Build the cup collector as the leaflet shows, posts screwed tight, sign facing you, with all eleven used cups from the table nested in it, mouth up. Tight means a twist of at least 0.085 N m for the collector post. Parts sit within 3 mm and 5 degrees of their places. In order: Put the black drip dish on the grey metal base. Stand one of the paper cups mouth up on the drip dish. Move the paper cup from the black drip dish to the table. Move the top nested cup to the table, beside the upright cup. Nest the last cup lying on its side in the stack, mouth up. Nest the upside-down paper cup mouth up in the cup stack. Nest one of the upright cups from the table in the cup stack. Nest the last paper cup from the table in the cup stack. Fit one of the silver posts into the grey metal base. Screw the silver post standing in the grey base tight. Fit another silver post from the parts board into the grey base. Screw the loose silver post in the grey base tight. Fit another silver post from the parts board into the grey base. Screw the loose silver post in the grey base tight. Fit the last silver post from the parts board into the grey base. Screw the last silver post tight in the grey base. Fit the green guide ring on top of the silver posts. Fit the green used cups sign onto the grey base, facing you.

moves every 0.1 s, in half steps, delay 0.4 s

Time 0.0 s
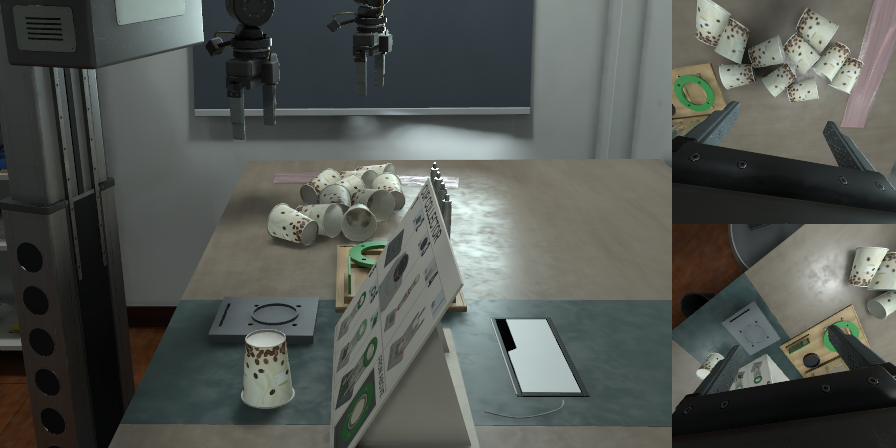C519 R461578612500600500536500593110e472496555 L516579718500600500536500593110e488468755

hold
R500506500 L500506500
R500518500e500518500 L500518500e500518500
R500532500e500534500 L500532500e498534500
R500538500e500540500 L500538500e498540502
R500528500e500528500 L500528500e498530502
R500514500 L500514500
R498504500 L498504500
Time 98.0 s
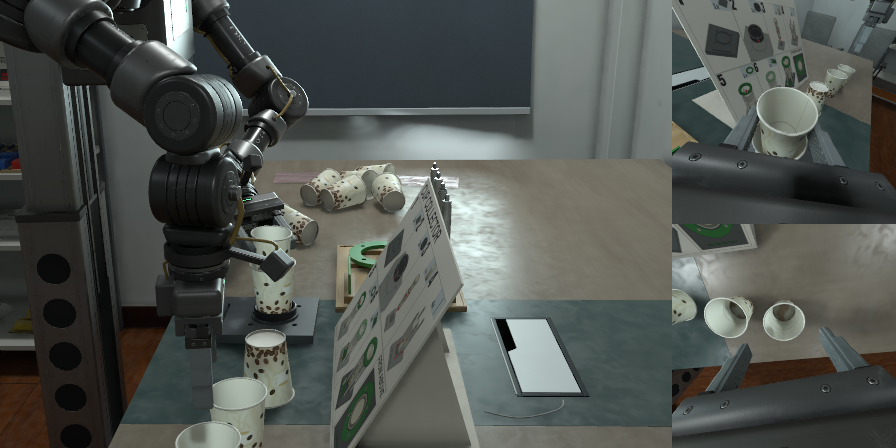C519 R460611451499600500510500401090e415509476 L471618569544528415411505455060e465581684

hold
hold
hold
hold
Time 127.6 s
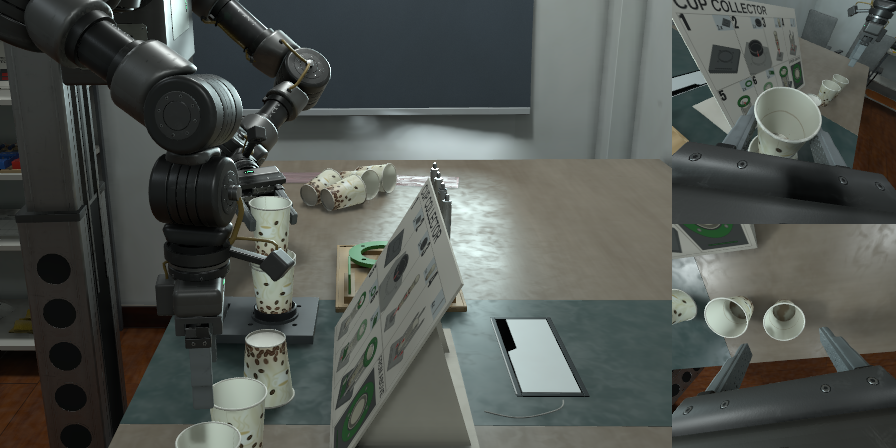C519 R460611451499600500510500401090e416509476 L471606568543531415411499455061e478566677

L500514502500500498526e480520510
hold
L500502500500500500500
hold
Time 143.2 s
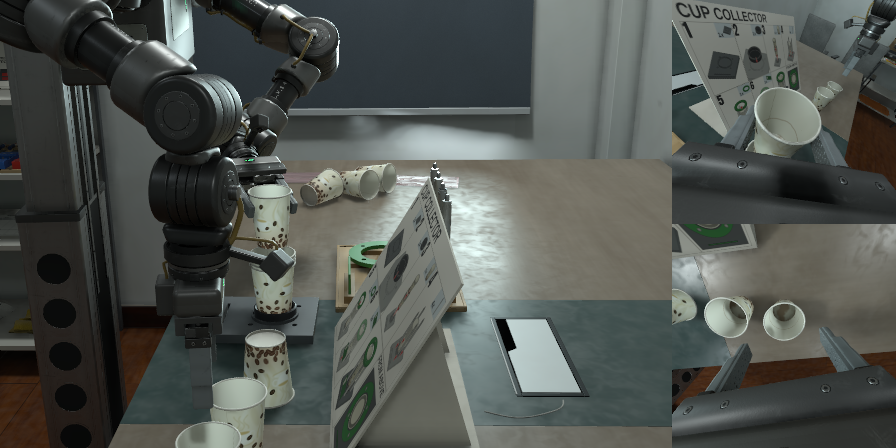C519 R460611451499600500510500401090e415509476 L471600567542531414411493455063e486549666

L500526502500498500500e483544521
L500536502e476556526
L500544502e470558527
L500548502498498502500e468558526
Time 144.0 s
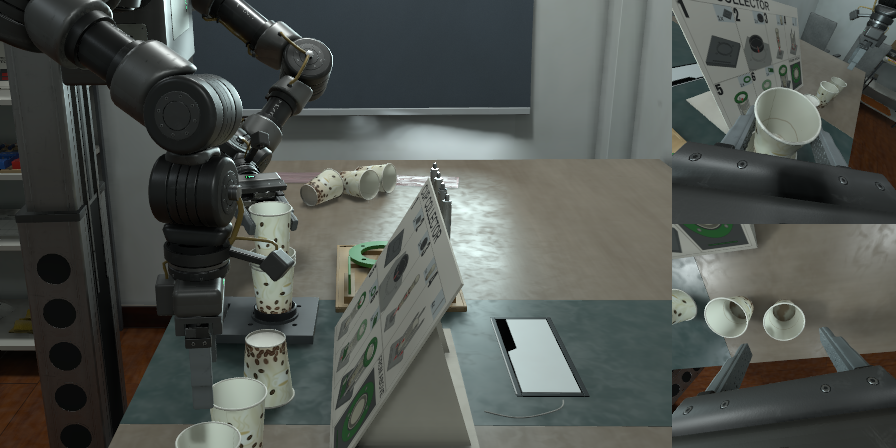C519 R460611451499600500510500401090e415509476 L471608567542530415412493454063e481560671

Le493510507
L500502500
hold
hold
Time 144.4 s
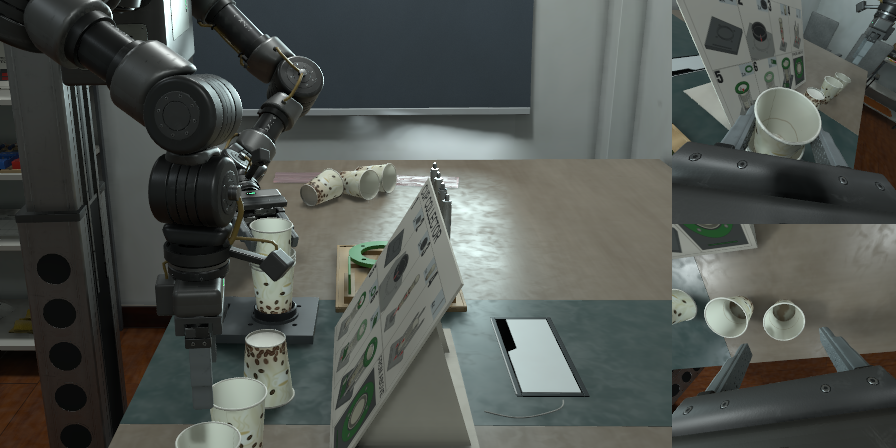C519 R460611451499600500510500401090e415509476 L471615568543530415412492453063e476569676

hold
hold
hold
L498490508e502502511
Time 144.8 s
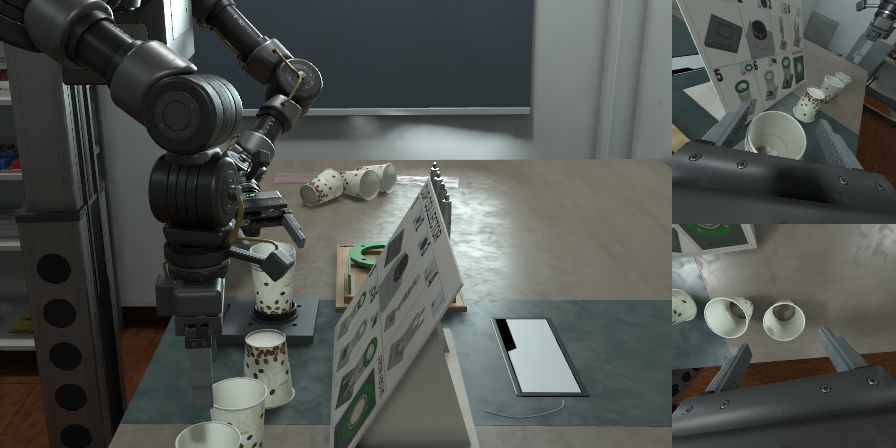C519 R460611451499600500510500401090e416509476 L471615567543530415412492453088e475570676

L497482516502500500500e506504522
L502476531507498504500e512502539
L514472544511498506497e517498555
L531478559518496510500e523492576
L547488569526496513500e534478582
L558498575531494517500
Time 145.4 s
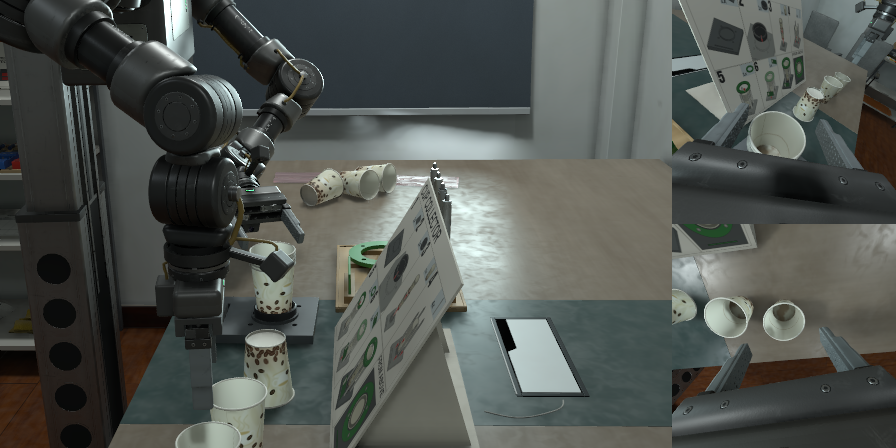C519 R460611451499600500510500401090e416509476 L471613569542531415412492453088e475571678

L566504577531492517500
L568506579533488519500
L565508583532486521497
L564508587532482521500
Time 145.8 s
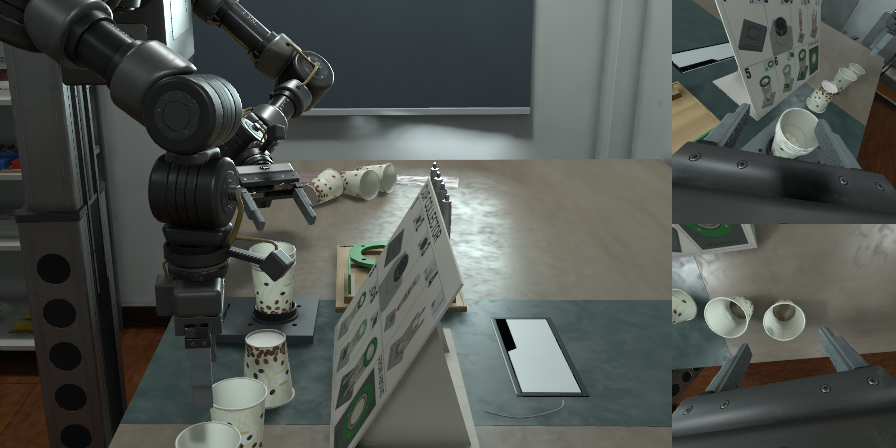C519 R460611451499600500510500401090e415509476 L479610583542549424415493449085e482567696

L562508588531482521500
L557508589530480522500
L553508592530478524500
L546508593528474524500
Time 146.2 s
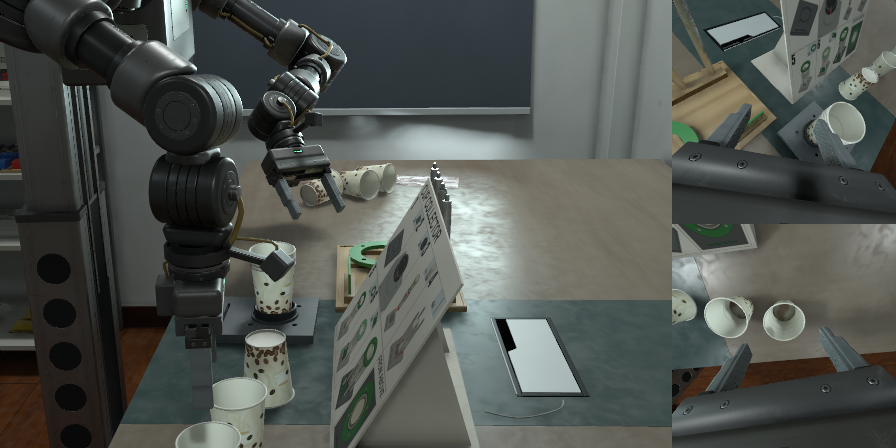C519 R460611451499600500510500401090e415509476 L492611600540569440421494439082e487560706

L542508594526474524500e532438504
L536508595524472523500e541414510
L533506599522472523497e542398515
L527506597520470522500e532408521
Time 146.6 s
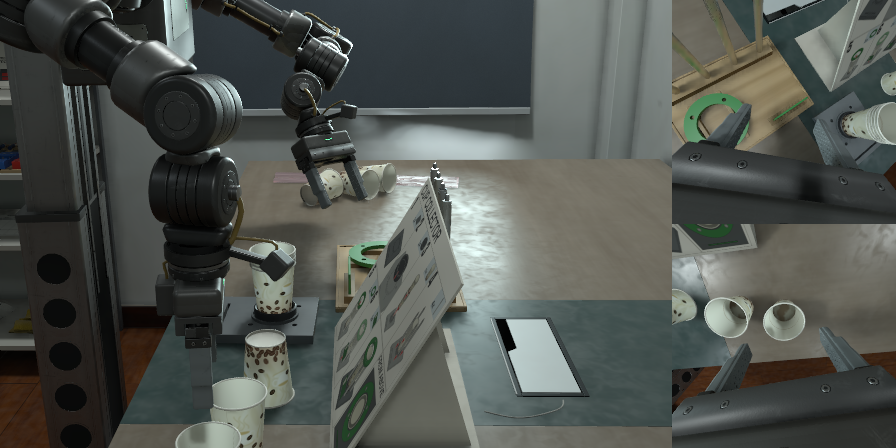C519 R460611451499600500510500401090e415509476 L502612616536583458429495429082e490555707

L520506600518470524500e522418531
L516506601514468523500e512434539
L512506602512468523500e503458546
L505508603510468522500e498464549
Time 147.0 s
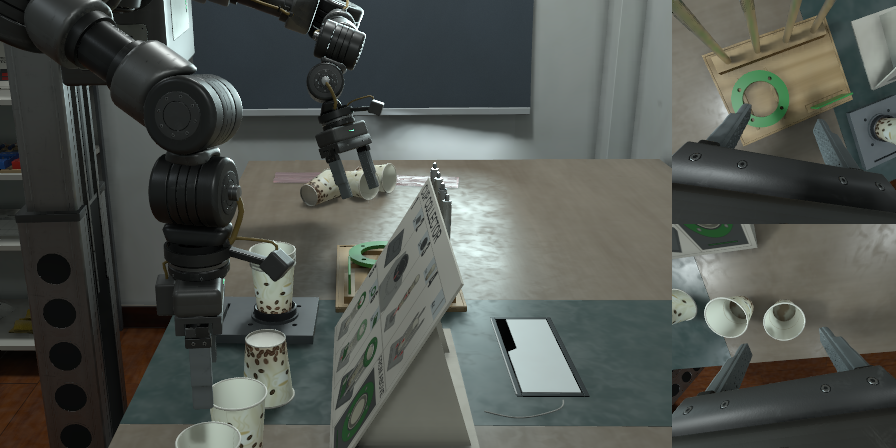C519 R460611451499600500510500401090e415509476 L510613637528594479447497415079e498536711

L500508602510468522500e495468554
L496508601508466520500e490478559
L491508602506466520500e482492566
L489508604504464519500e475502574
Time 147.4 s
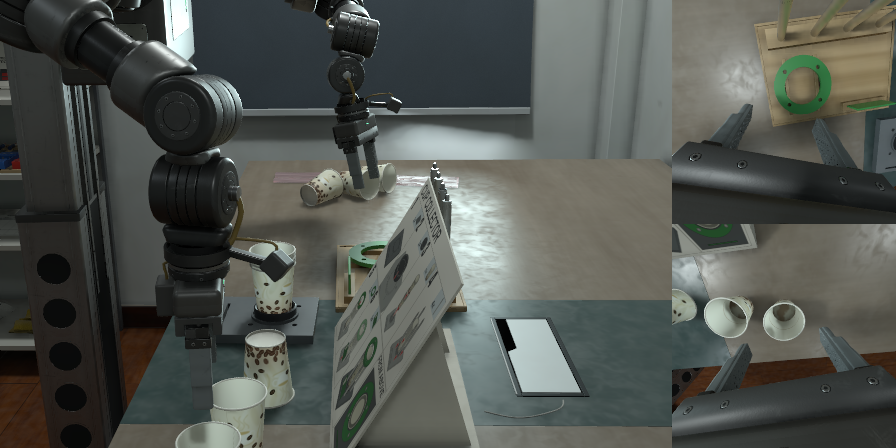C519 R460611451499600500510500401090e416509476 L512614658516598492468498405079e499525721

L487508602501464516500e470502576
L483512603501464516500
L479510604501464516500
L475510601499462514500
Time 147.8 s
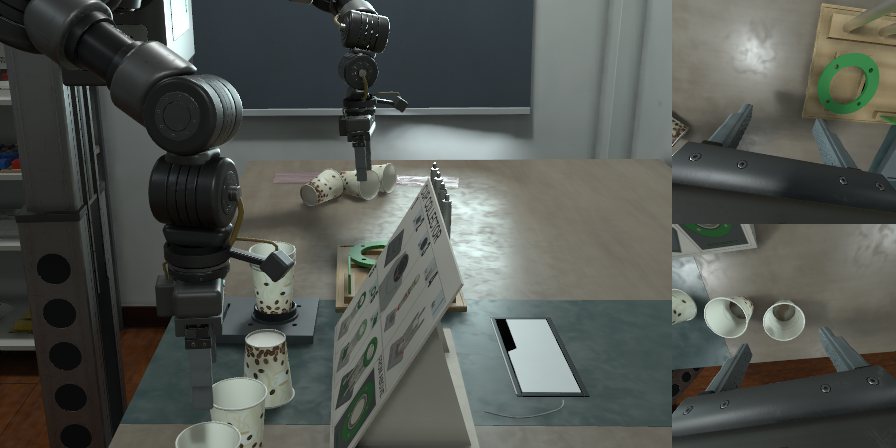C519 R460611451499600500510500401090e415509476 L511616676505600498489499401079e497523730

L475510601498462512500
L473512601498462512500
L471512600498462510500
L471512600496462509500
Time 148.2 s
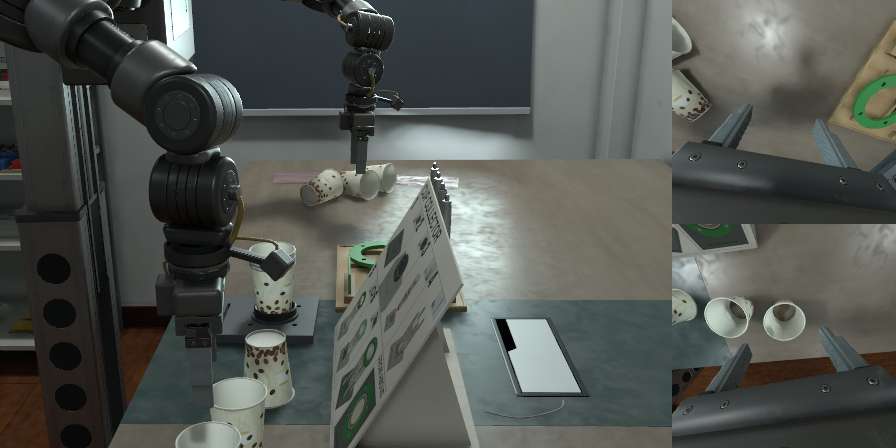C519 R460611451499600500510500401090e415509476 L507618699493600498518499402079e488523750

L472512598496462507500
L472514598497460505500
L470516596497462505500
L471518592497462504500e441494547
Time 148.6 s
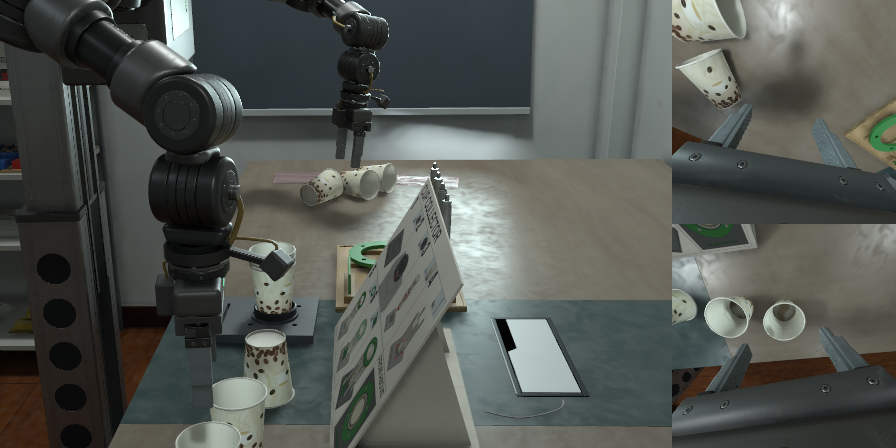C519 R460611451499600500510500401090e415509476 L502620717487599494541499409079e479524762

L473524584500466502500e447496538
L479530565500472502500
L483536545500480502500
L489534524500488500500
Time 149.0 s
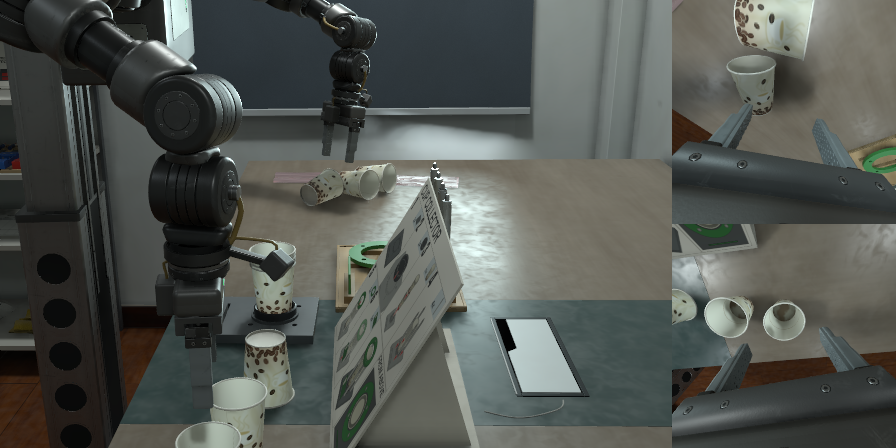C519 R460611451499600500510500401090e415509476 L496623737486598487564499423079e465524775

L494528509500494500500
L498516502
hold
hold
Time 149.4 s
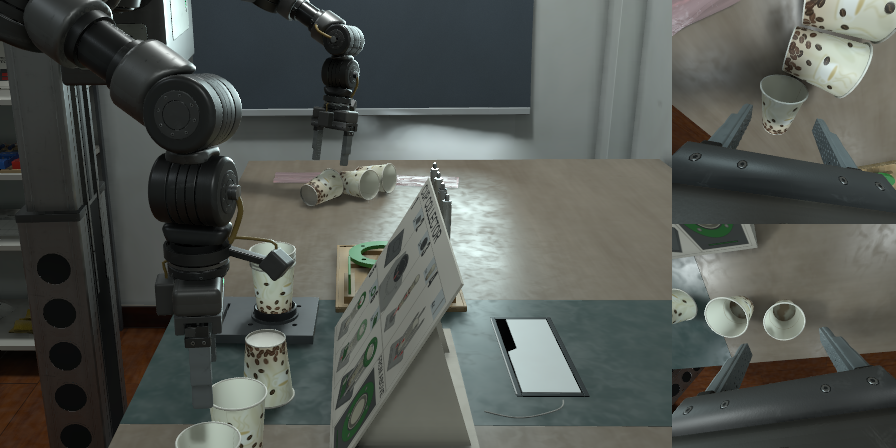C519 R460611451499600500510500401090e415509476 L492629749487598484577500436079e456525781

L498506498
L497514495500502500500
L495526493
L494536491500502500497
L492544490500502500496
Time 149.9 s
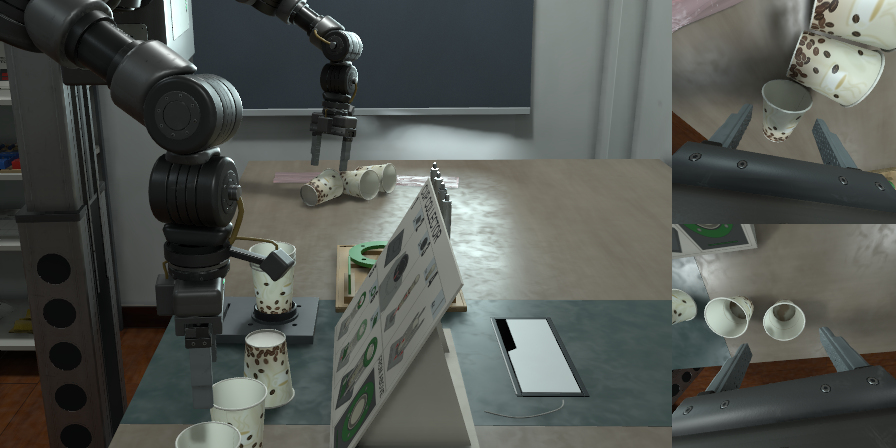C519 R460611451499600500510500401090e415509476 L491632750487598484578500437079e456527781

L492546490
L493540493
L495532495500500498497
L496520497
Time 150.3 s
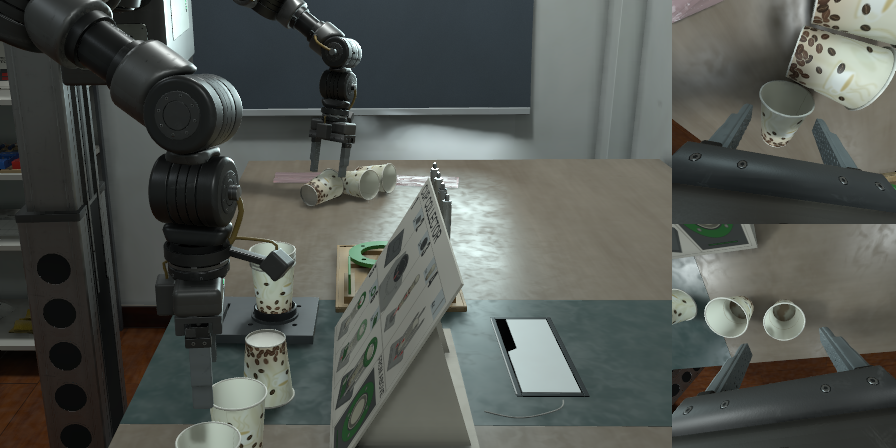C519 R460611451499600500510500401090e415509476 L490638748487598484577500436075e457531779

L498512498
hold
hold
hold
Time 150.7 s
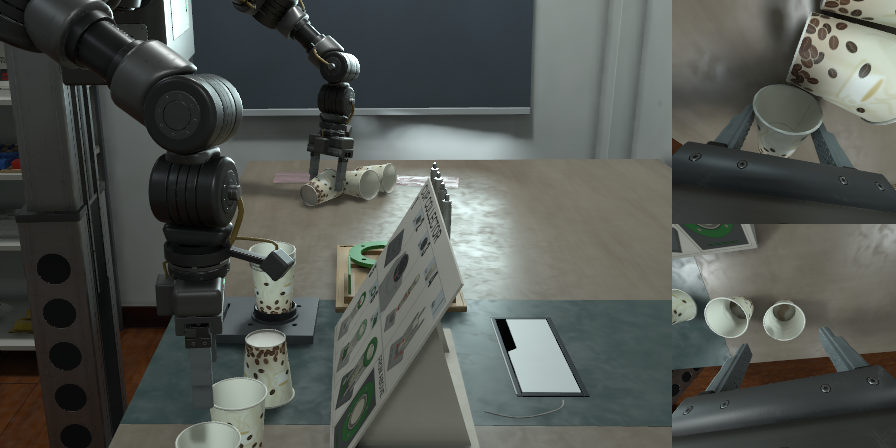C519 R460611451499600500510500401090e415509476 L489645747487598484577500436072e458535777

L500500500500500500497
L500500500500500500496
hold
hold
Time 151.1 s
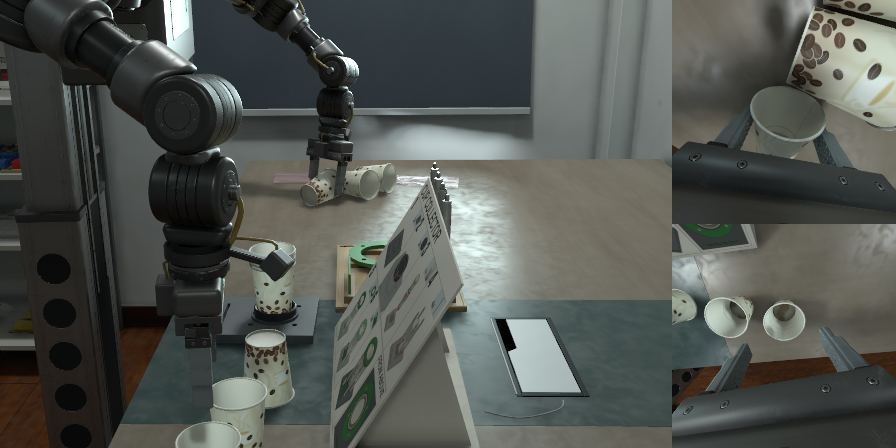C519 R460611451499600500510500401090e415509476 L489647747487598484577500436072e458536777

hold
L500500500500500500497
L500500500500500500496
hold
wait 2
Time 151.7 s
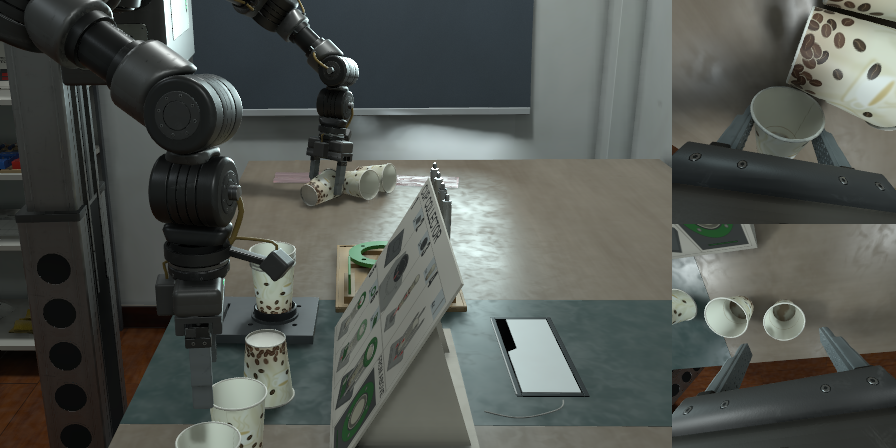C519 R460611451499600500510500401090e415509476 L489647747487598484577500436068e458536777

hold
L500500502500500500497
L500500502500500500496
hold
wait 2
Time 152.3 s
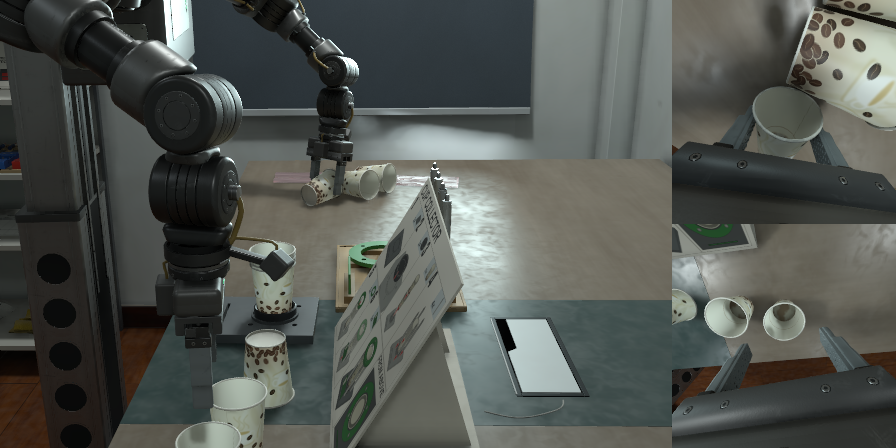C519 R460611451499600500510500401090e415509476 L489647747487598484577500436064e458536777

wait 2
L500492500
L500482500
L500466500
L500454498
L500446500
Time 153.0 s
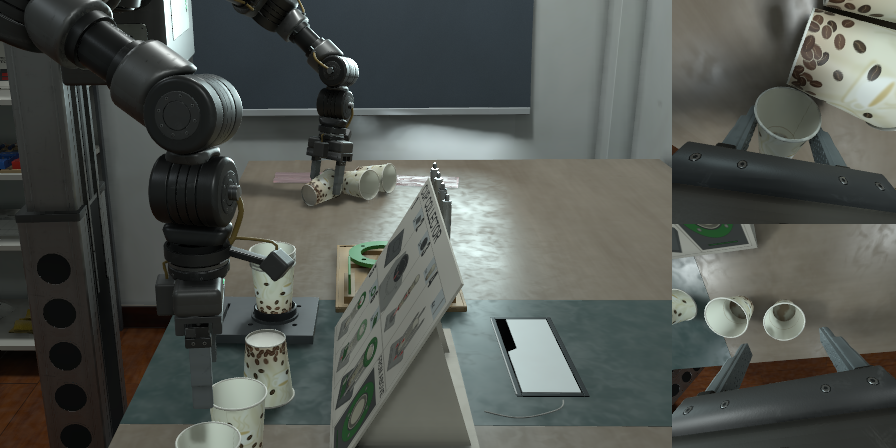C519 R460611451499600500510500401090e415509476 L489647747487598484577500436061e458536777

L500448500
L500460500
L500474500
L500488500
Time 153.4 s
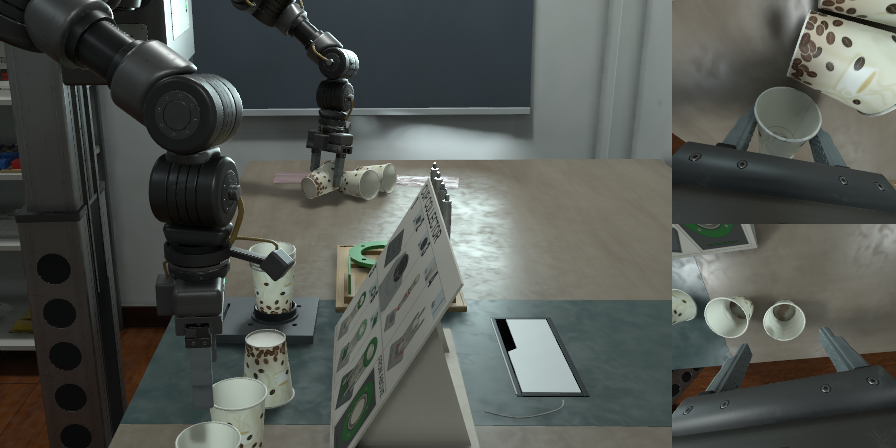C519 R460611451499600500510500401090e415509476 L489641747487598484577500436061e456532779

hold
hold
hold
L502496490500504500500
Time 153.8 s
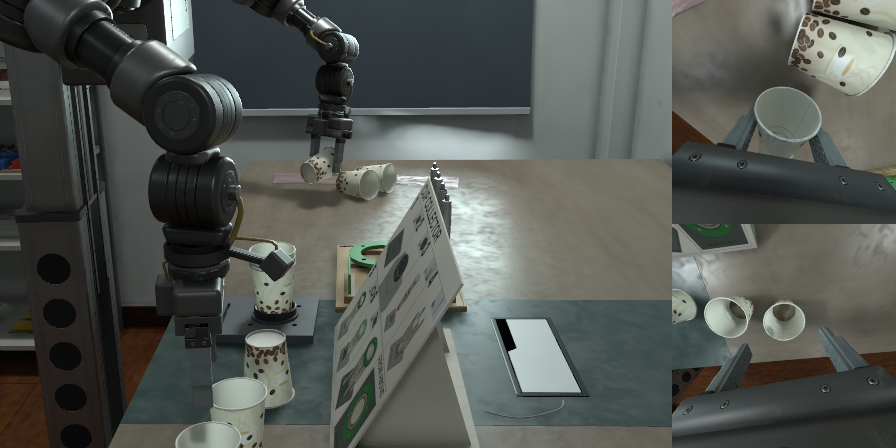C519 R460611451499600500510500401090e415509476 L489632747487598484577500436061e454528782

L507490477500510500500
L515480456500518500500
L521472437502526498500e546488473
L524464421502532498500e559484463
L527460409503538496500
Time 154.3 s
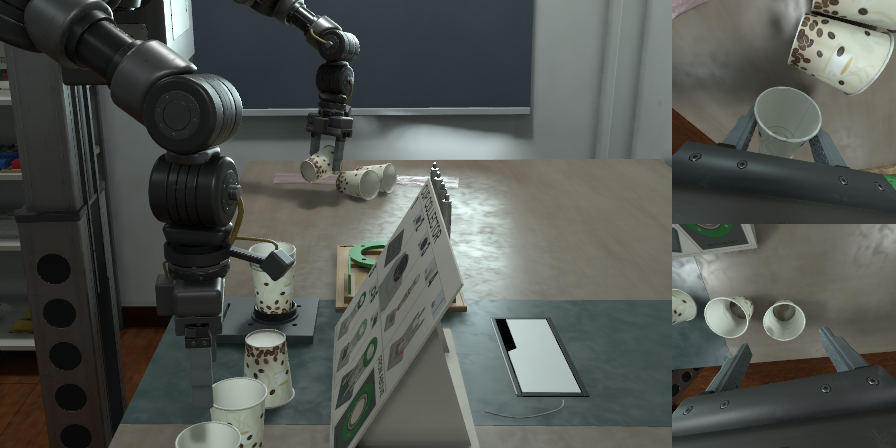C519 R460611451499600500510500401090e415509476 L489632746487598484576500435061e455528781

L530458404503540496500
L530460404503538495500
L530462402503538495500
L528466402504538493500e570478427
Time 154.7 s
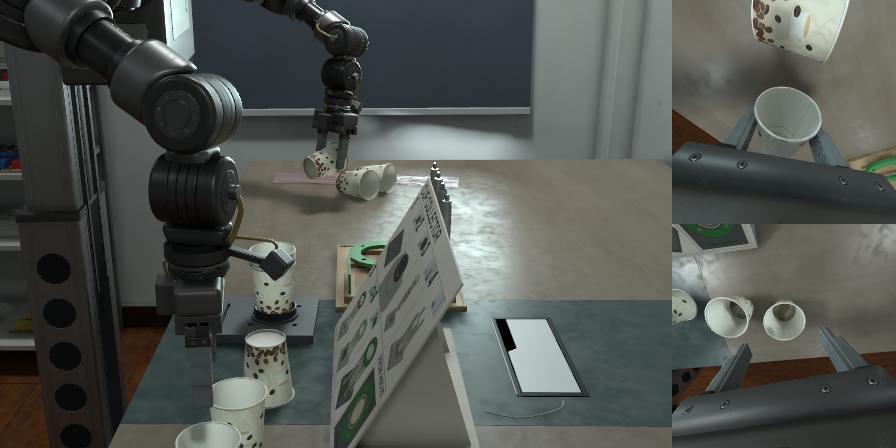C519 R460611451499600500510500401090e415509476 L493625732485598488562500422061e467525774

L528468402504540493500e572466417
L526468401502538490500e567462414
L526470401502538490500e556474415
L524472401500538488500e548484416
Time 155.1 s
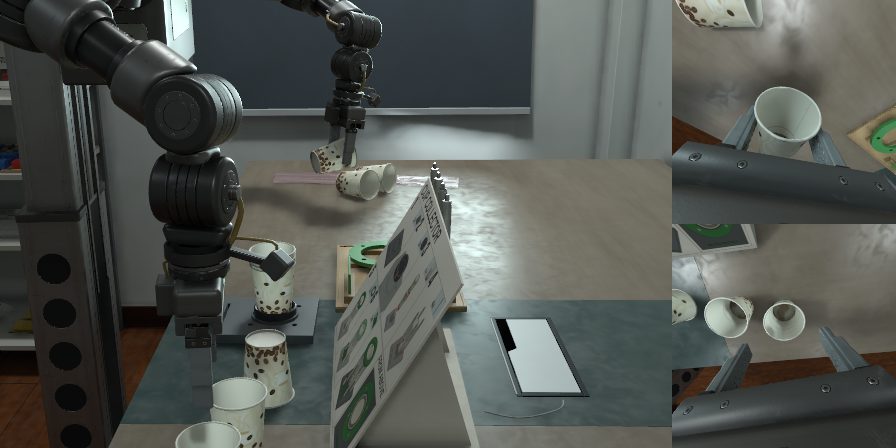C519 R460611451499600500510500401090e415509476 L499617713487599494538500408061e481522760

L522474400501538486500e545474411
L520476400499536485500e542460406
L518478400499536484500
L514482399497536483500
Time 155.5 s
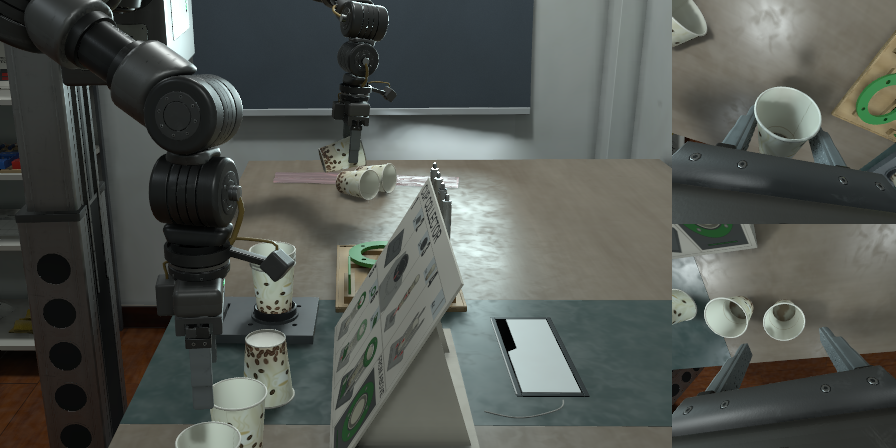C519 R460611451499600500510500401090e415509476 L504612695492600499515500401061e490517747

L511486398495536483500
L510486402494534480500
L506488401494534480500
L500492402492532480500
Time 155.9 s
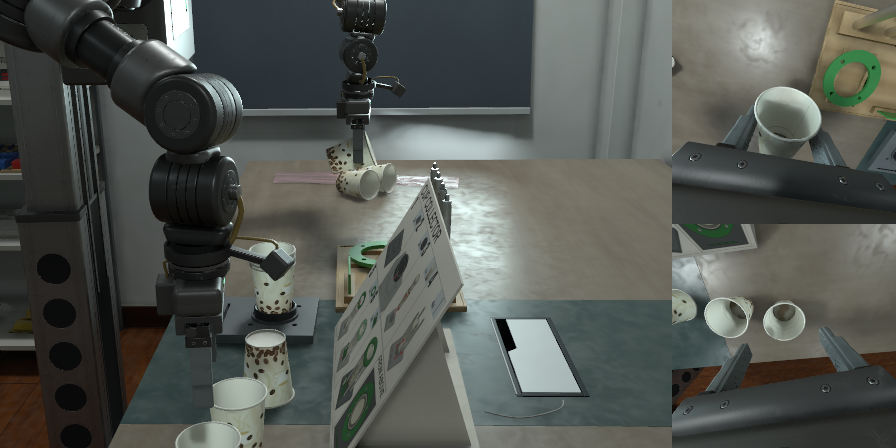C519 R460611451499600500510500401090e415509476 L509607672504600499486500401061e500511725

L496494401490532480500e505502436
L491496402488532477500e503514445
L487496403486532479500e499524453
L482496407484530478500
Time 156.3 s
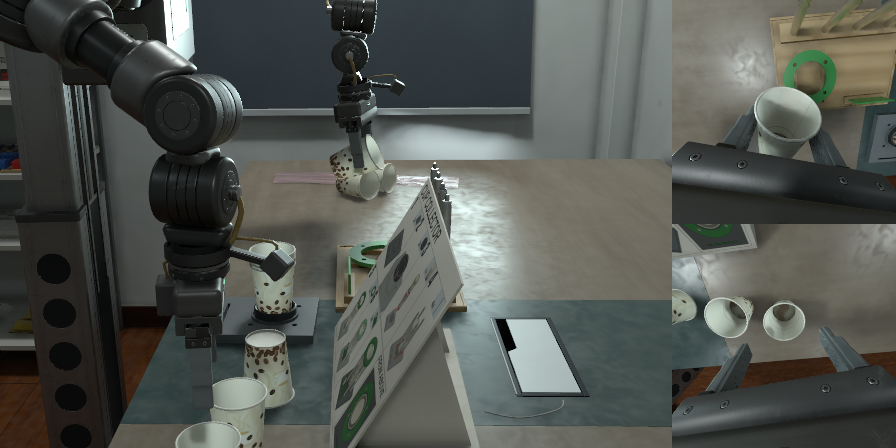C519 R460611451499600500510500401090e415509476 L511604654514599494465500406061e502511713

L478496408482528478500
L472496409482526478500
L466496407480526478500
L461496410478526477500
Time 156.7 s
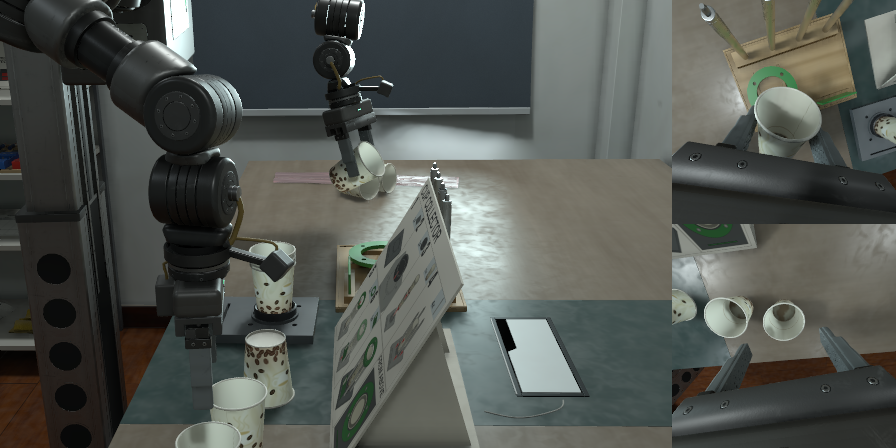C519 R460611451499600500510500401090e416509476 L509603632527594480442500418061e503515699

L457496412474524478500
L454494415473522480500e489544482
L449494418471520480500e487546483
L443494417469520479500e485548483
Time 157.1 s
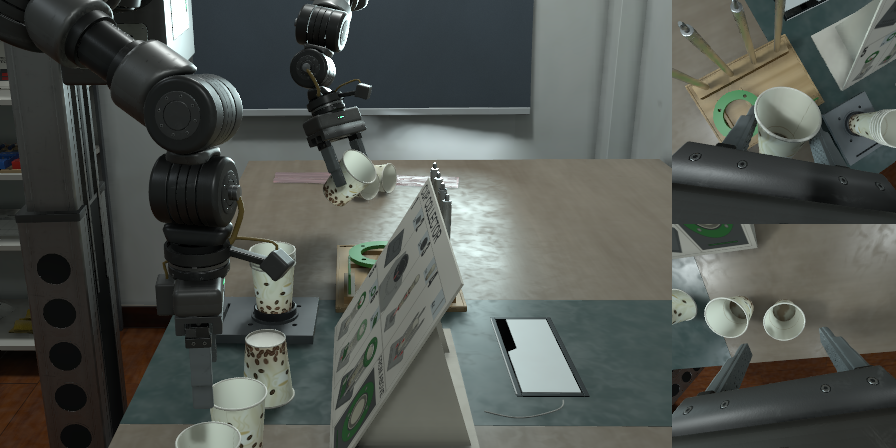C519 R460611451499600500510500401090e415509476 L503603613536586463428500431061e502521691

L439494418469518479500e484546476
L439492420468516479500e480550469
L439490426467512481500e472564466
L441492431467510483500e461580459
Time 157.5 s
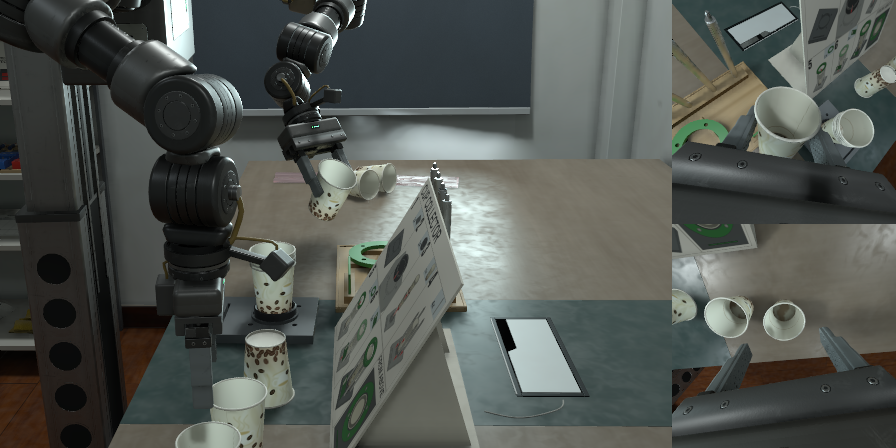C519 R460611451499600500510500401090e415509476 L493602595540571443418500442061e499530687

L443492437467508483500e452586455
L450492445471506484500e445584458
L463492460478504487500e453568470
L477494473484502491500e465548483
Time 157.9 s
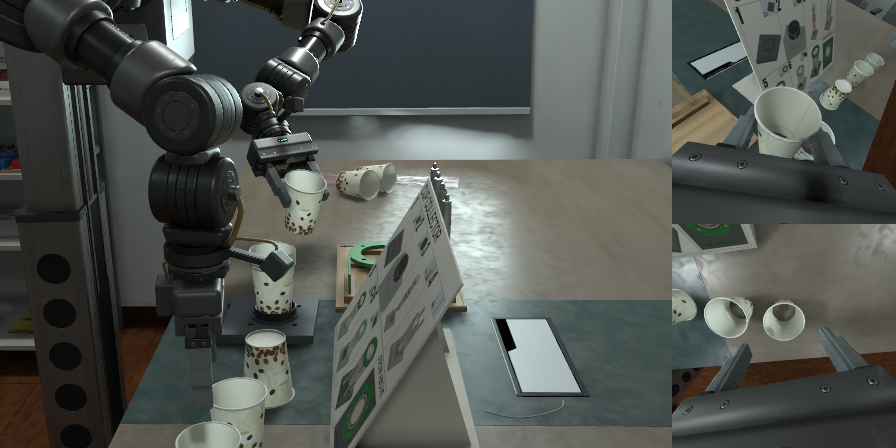C519 R460611451499600500510500401090e415509476 L481600579542552426413500451061e494543680

L490498488e479528492
hold
hold
hold
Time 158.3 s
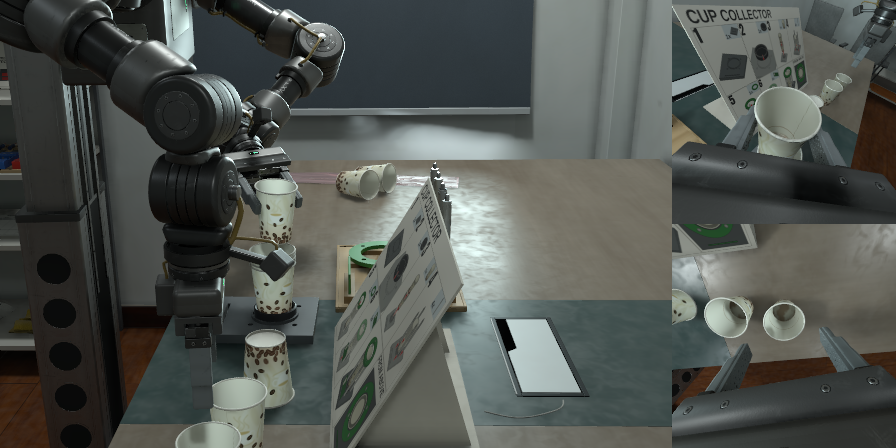C519 R460611451499600500510500401090e415509476 L472599569543534417411500454061e485556674

L500506500
L500514500e490522510
L500526500498500500500e478540518
L500536502e469550522
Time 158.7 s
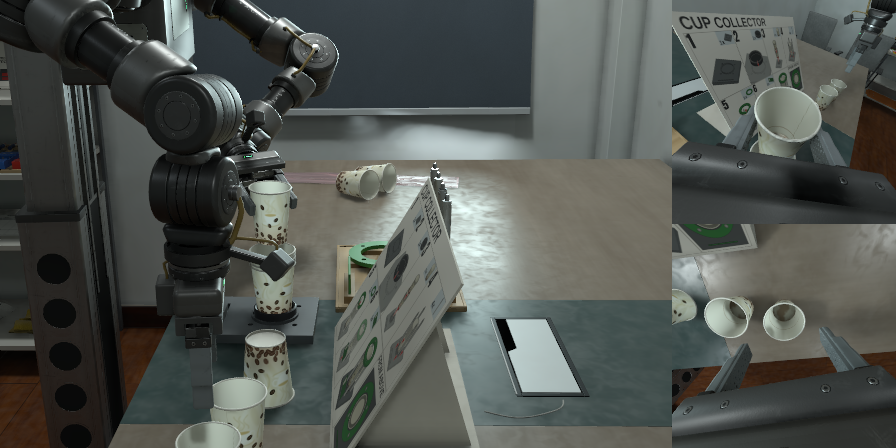C519 R460611451499600500510500401090e415509476 L471599568543532416411500454061e484557673

L500546502e465554523
L498550502e461554523
L500546502e463550521
L498536500e465542519
